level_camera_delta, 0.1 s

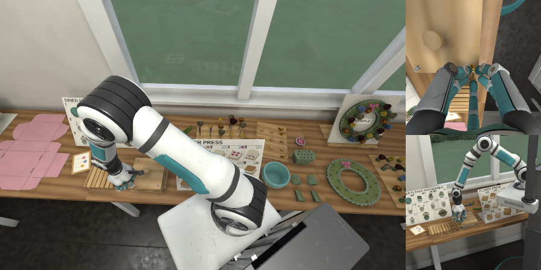R -360 839 310, 0 100 0, -82 0 -57, 21, tips 0 -18 146, 17 -6 147, 11 15 147, -11 15 147, -17 -6 146. Base. Camera 942, 0 82 58, 100 0 0

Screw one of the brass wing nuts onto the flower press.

R501499499500448500499t500500500i500500500m500500500r500501500l500500500 B500500500
